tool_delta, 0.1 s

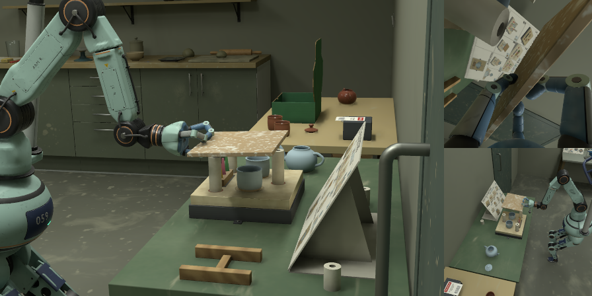R -27 381 1614, 96 10 -26, 10 -99 -2, 15, tips 0 -8 150, 16 10 108, -16 9 108. Base. Camera 1362, -1 24 97, 100 3 0

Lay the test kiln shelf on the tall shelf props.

R547505495499500500511t500533476i502495500m498496501 B500500500
